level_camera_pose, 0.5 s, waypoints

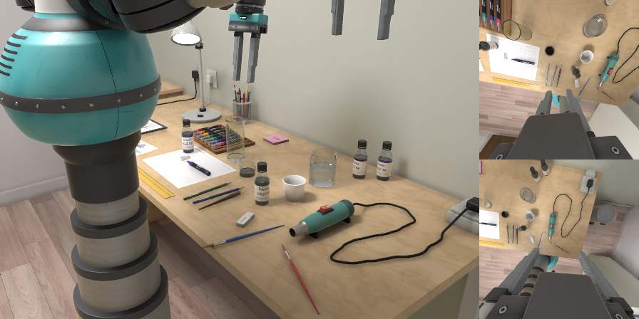R 197 80 726, 0 100 0, 64 0 -77, 80. L 5 206 968, -10 99 -13, 81 1 -59, 28. Camera 496, -1 39 92, 100 2 0
R549520432500600500564500423080 L501551492490599487581501441028

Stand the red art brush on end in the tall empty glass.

R550520423500600500564500423080 L509564464488594468593500464028
